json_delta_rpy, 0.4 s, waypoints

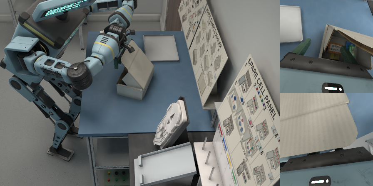R 461 -40 165, 0 0 -100, 2 -100 0, 36. L 520 108 116, 69 1 -72, 3 -100 2, 100. Base. Camera 958 -1286 1318, -20 67 -72, 95 31 3

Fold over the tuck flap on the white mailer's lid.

{"right": {"position": {"x": 0.1, "y": 0.0, "z": -0.4}, "rotation": {"roll": 0.1, "pitch": 0.1, "yaw": 0.0}}, "left": {"position": {"x": -14.4, "y": 8.5, "z": 13.2}, "rotation": {"roll": -0.1, "pitch": 0.1, "yaw": 0.0}}, "base": {"forward": -0.1, "left": -0.2, "turn_left": 0.0}}
